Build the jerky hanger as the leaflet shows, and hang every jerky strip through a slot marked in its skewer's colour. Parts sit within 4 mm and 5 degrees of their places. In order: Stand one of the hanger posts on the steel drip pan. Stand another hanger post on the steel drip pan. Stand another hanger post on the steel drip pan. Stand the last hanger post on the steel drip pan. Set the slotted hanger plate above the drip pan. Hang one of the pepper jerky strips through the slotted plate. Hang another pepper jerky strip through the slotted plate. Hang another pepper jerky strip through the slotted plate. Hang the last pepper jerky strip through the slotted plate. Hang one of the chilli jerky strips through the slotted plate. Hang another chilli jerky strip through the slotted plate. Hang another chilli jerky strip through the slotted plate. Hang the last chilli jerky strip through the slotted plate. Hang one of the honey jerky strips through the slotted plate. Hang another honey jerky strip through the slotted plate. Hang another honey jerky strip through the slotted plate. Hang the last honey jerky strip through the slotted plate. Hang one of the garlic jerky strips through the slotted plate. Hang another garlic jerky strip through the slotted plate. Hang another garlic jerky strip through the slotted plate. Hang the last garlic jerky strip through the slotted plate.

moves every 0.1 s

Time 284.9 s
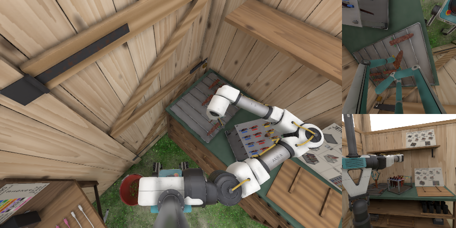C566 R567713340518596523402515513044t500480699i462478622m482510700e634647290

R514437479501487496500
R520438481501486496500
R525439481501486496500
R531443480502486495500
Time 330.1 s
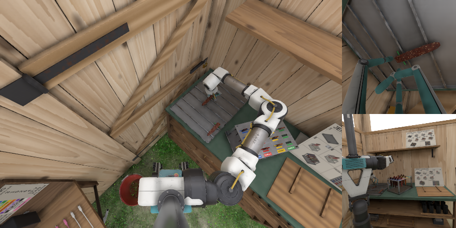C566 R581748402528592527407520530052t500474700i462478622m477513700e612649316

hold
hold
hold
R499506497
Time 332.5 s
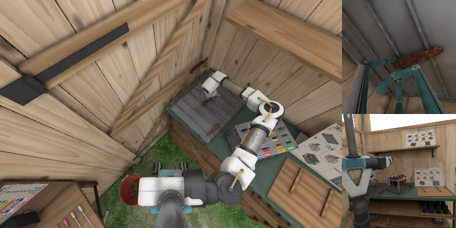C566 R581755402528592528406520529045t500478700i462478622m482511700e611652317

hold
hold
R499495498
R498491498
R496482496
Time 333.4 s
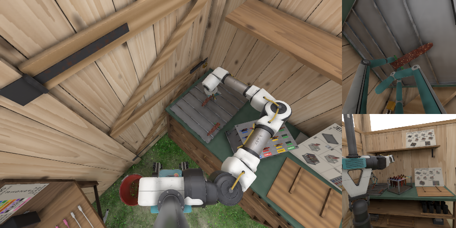C566 R577741398528592529406520527044t500479700i462478622m482511700e614647315

R483440477501494498500e510471486
R487440472501493498500
R494442468501491497500
R505445464501490497500
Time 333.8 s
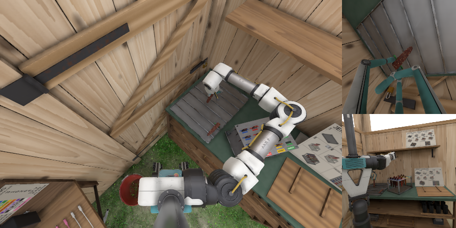C566 R574721390527590533404522519044t500480700i462478622m482511700e619638309

R515449461501488497500
R526453460501488497500
R534457459501488496500
R539459460501488496500e537504439
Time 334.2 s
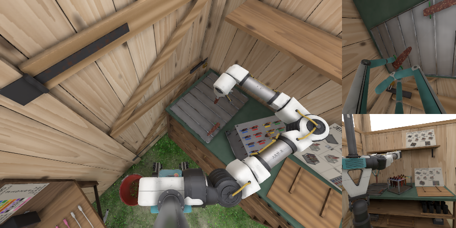C566 R583706377525589539403525506044t500480700i462478622m483511700e630635293

R542461460501488496500
R543462460501487496500
R543463460501487496500
R543463460502487496500
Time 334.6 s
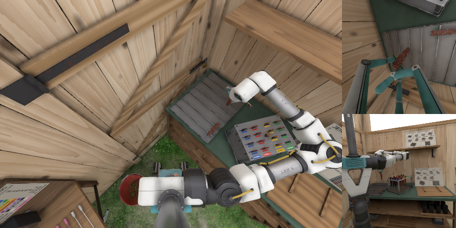C566 R597694365522587544405529491044t500480700i462478622m482512700e641640272

R543463460502488496500
R544465459502488496500
R545466459501488496500
R547470458501487496500
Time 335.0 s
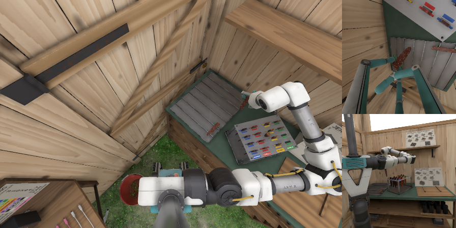C566 R612682353519585549408533478044t500480700i462478622m482512700e646652252

R548474457501487496500e500544446
R549480456502487496500e495546450
R550485455502487496500e492549452
R551491455502487496500e488546457
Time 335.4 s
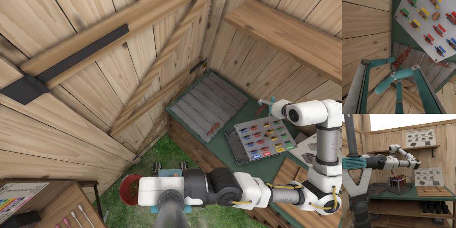C566 R629676339514583554414537465044t500480700i462478622m482512700e645666235

R552495454501486495500e486543459
R552498454501486495500e485534458
R552500454501486495500e484525455
R552502454502487496500e484514455
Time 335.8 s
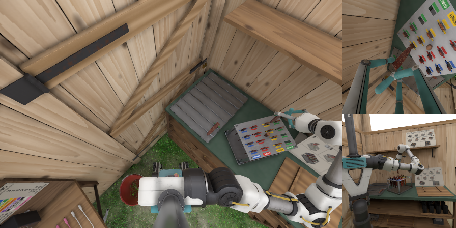C566 R647676324508582557423541452044t500480700i462478622m482512700e640678222

R550502456502487496500e485510461
R545507460502489496500e485512467
R539511466501490496500e487513476
R529516475501493497500e489514484
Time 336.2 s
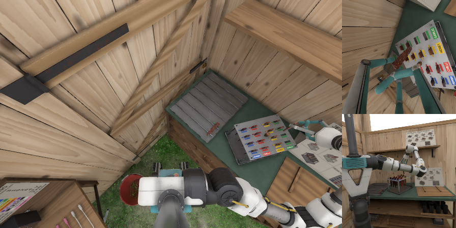C566 R660678313504580560430545444044t500480700i462478622m482512700e635682210

R519517483500495498500
R509514491
R503510497
hold
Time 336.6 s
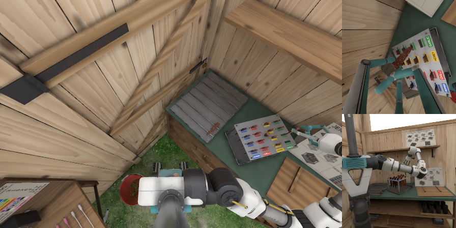C566 R665683309502580560433546441044t500480700i462478622m482512700e633685207

R498502500
R498500500
hold
hold
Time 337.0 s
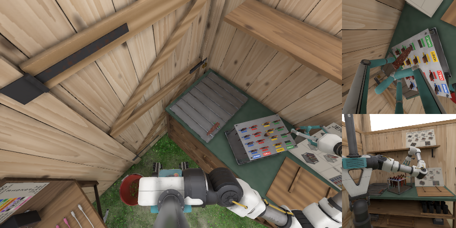C566 R665684308503580560433546441044t500480700i462478622m482512700e632686206

hold
hold
hold
R499498501
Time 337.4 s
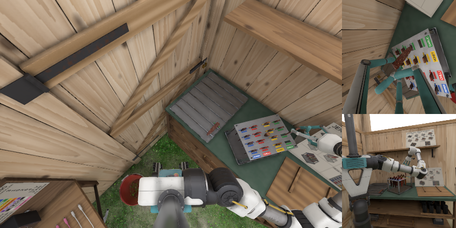C566 R665684308503580560433546441044t500480700i462478622m482512700e632686206

hold
hold
hold
hold
R498500500
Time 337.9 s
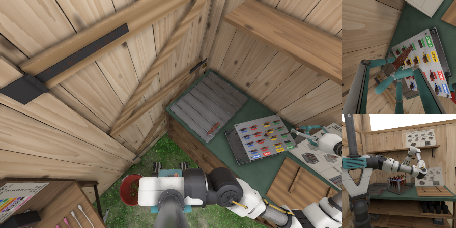C566 R666684309503580560433546441044t500480700i462478622m482512700e632685207

R498501500500499500500
R498502500
R498502500
R498503500500499500500
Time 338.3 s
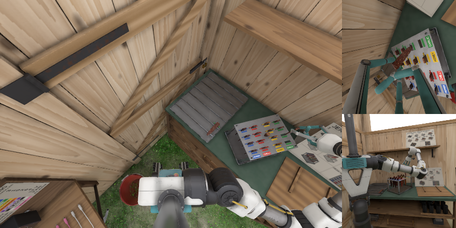C566 R665684309502580560434546441044t500480700i462478622m482512700e632686206

R498504501
R498505502
R498507503
R498508502
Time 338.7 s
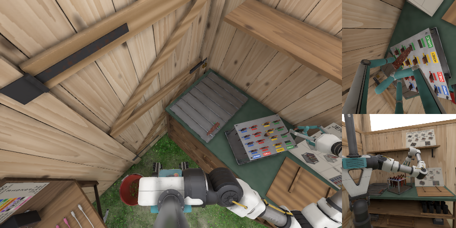C566 R665687309502580560434546440044t500480700i462478622m482512700e632686206

R498507501
R498505500
hold
hold
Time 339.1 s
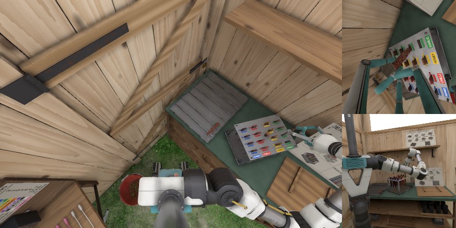C566 R665689309502580560434546440044t500480700i462478622m482512700e631687205

hold
hold
R503506502498500501500e502501505
R507515503496500502500e503499506
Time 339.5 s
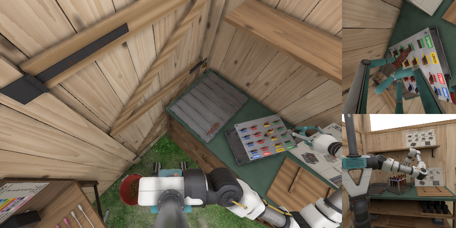C566 R665689310502580560434546440044t500480700i462478622m482512700e631687205

R511521505492500505500e508492511
R513524505488501507500e513484516
R513525506485502509500
R512528506483502509500
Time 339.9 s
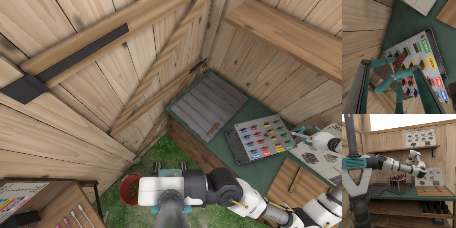C566 R669698311496587550431533436044t500480700i462478622m482512700e634683209

R510529505485502508500
R507530502488501506500
R503528500e503498507
R501523499
